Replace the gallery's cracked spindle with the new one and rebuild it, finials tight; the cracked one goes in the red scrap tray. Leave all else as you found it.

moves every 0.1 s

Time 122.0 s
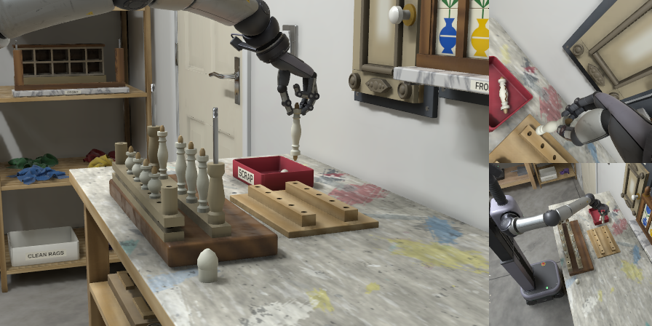C511 R527545607500600501594499535012t512527604i520551605m506552605r492531555e459487540

hold
hold
hold
B496499500
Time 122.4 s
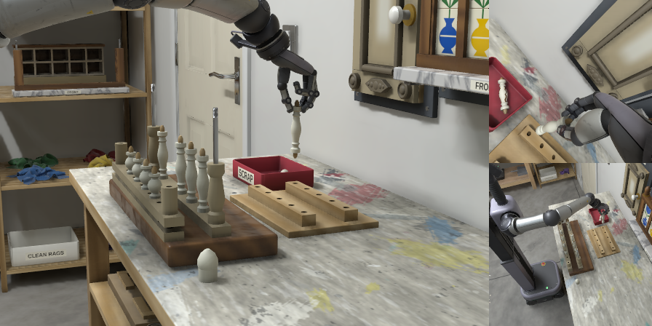C511 R527544607500600500594500535012t512527604i520551605m506552605r492531555e459487540

B483497500
B467495500
B456494500
B455493500
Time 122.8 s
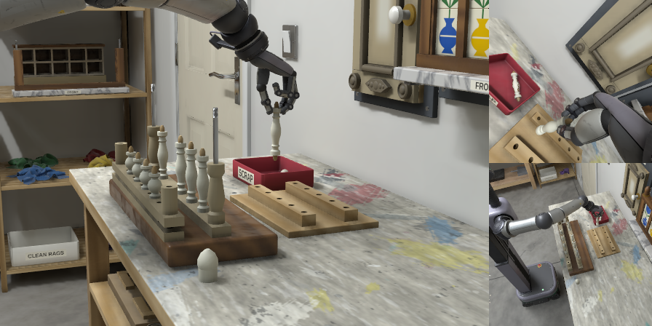C511 R514544600500600501594499535012t512527604i520551605m506552605r492531555e449486534

B462494500
B478496500
hold
R505504504499500501500
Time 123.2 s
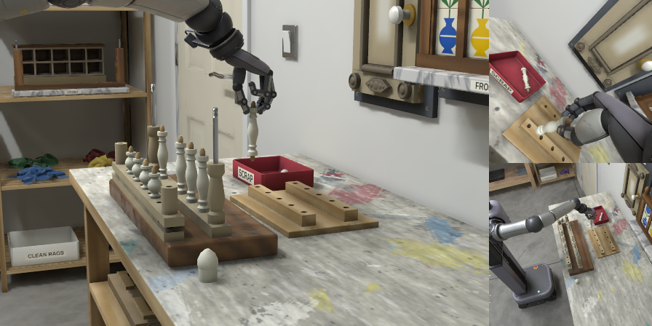C511 R507544596501600501594499535012t512527604i520551605m506552605r492531555e439487529

R503503503
hold
hold
hold
